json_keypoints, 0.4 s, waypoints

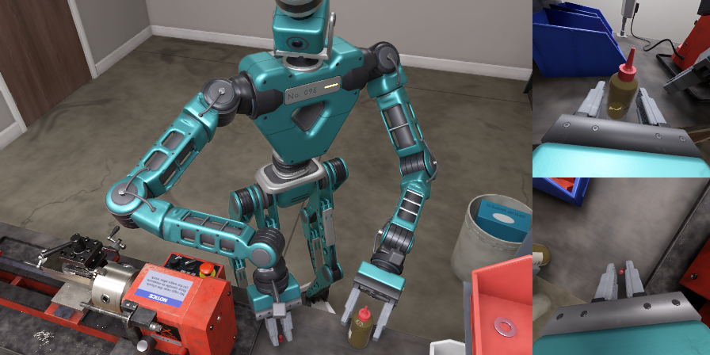R 483 -282 25, 35 -3 -94, -9 -100 0, 19. L 550 -135 52, 54 -79 -29, -83 -56 0, 56. Camera 863 -481 826, -69 31 -66, 43 90 -2
{"right": {"points": [441.0, -278.8, 137.0, 484.8, -262.7, 24.7, 481.2, -301.5, 24.5]}, "left": {"points": [485.3, -40.0, 86.2, 518.3, -156.5, 51.6, 581.3, -113.7, 51.4]}}

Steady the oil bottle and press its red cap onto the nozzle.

{"right": {"points": [441.1, -279.0, 132.1, 484.8, -264.4, 19.9, 481.5, -300.2, 19.7]}, "left": {"points": [496.6, -55.6, 79.6, 531.4, -170.9, 44.9, 591.0, -130.2, 44.7]}}
